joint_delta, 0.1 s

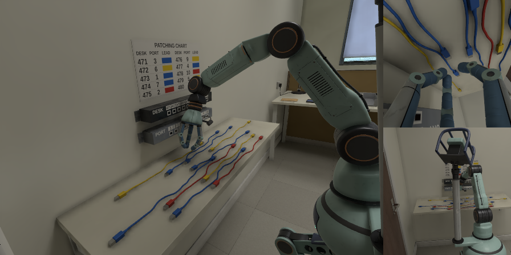R joints -6 20 89 28 58 -132, 513 154 75, 2 42 -91, -55 76 34, 16, tips 0 -9 146, 26 15 147, -7 4 147. Torso joints 125. Base. Camera 43 728 413, 57 -75 -33, -80 -59 -6

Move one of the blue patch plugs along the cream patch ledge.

R501514494505489491499t500501500i500500499m501499500 B500500500
